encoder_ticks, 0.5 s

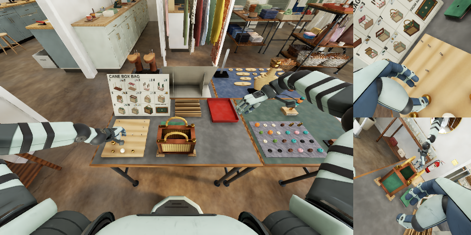R joints 126 43 27 63 22 -84 -130, 518 -326 252, -2 17 -99, -12 98 17, 28, tips 13 19 104, 20 60 106, 5 59 105, -9 34 56. L joints 129 54 16 118 20 24 -46, 474 314 77, -1 1 -100, -100 2 1, 31, tips 13 -18 105, 20 -61 105, 5 -61 105, -8 -34 55. Torso joints 744. Base. Head 0 50. Camera 131 0 680, 64 0 -77, 0 -100 0
3480,2536,2351,2764,2293,1092,572,28,13,19,104,20,60,106,5,59,105,-9,34,56,3517,2665,2233,3390,2276,2325,1521,31,13,-18,105,20,-61,105,5,-61,105,-8,-34,55,744,0,0,2048,2047,2621

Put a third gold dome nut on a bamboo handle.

3480,2536,2350,2764,2293,1093,572,28,13,19,104,20,59,105,5,60,105,-8,34,56,3475,2698,2207,3330,2209,2311,1458,31,13,-17,105,20,-61,105,5,-62,105,-8,-34,55,744,0,0,2048,2049,2621
